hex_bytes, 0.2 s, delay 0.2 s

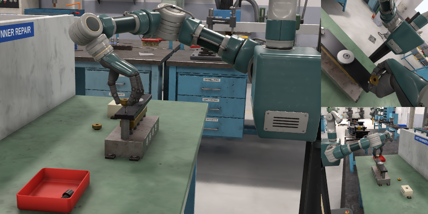R -94 287 1229, 0 100 -1, 100 0 6, 22, tips 15 29 124, 21 66 125, 4 67 125, -12 61 122, -28 63 109. Base. Camera 450, 1 24 97, 100 -2 0

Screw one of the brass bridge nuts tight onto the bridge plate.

7FF813826809801BA7EBD800800800800800800800800800800800800800800800800800800
